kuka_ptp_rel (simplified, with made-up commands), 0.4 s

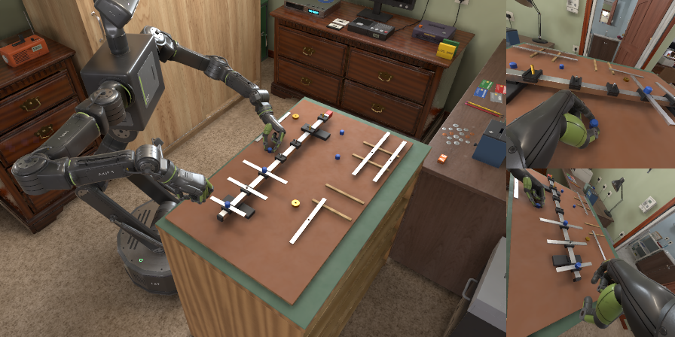R joints 88 107 -85 124 90 -55 3, 351 -420 1013, 0 0 -100, 97 26 0, 15, tips 18 26 107, 17 68 107, 6 43 74, -10 40 66, -21 39 60. L joints 48 29 -61 83 76 -34 36, 540 -19 883, -19 -74 -65, -97 25 0, 5, tips 15 -32 124, 16 -59 125, 7 -45 62, -10 -42 56, -22 -42 51. Torso joints 435. Base. Camera 646 -1194 1926, -11 71 -70, 99 12 -3

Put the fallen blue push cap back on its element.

R: GRIP(15.2)
L: GRIP(7.2)
L: SET_thumb({thumb_x -0.4, thumb_y 10.6, thumb_z 2.2})
L: SET_index({index_x -1.1, index_y -10.8, index_z 2.7})
